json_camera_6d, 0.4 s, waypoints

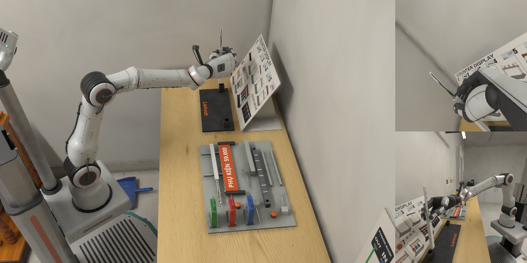R 110 -372 1726, -3 -48 87, 100 -7 -1, 10, tips 22 51 176, 34 83 178, 9 82 177, -15 61 79, -31 60 73. Base. Camera 1168, -3 -73 -68
{"arm": {"position": [0.110, -0.372, 1.726], "rotation": [-0.060, -0.872, -0.486, 0.998, -0.066, -0.005], "gripper": 0.010, "thumb": [0.022, 0.051, 0.176], "index": [0.034, 0.083, 0.178], "middle": [0.009, 0.082, 0.177], "ring": [-0.015, 0.061, 0.079], "little": [-0.031, 0.060, 0.073]}, "base": [0.000, 0.000, 0.000]}

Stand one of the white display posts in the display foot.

{"arm": {"position": [0.109, -0.369, 1.729], "rotation": [-0.093, -0.865, -0.492, 0.995, -0.090, -0.029], "gripper": 0.000, "thumb": [0.028, 0.078, 0.166], "index": [0.031, 0.067, 0.172], "middle": [0.008, 0.066, 0.170], "ring": [-0.014, 0.060, 0.079], "little": [-0.031, 0.060, 0.073]}, "base": [0.000, 0.000, 0.000]}
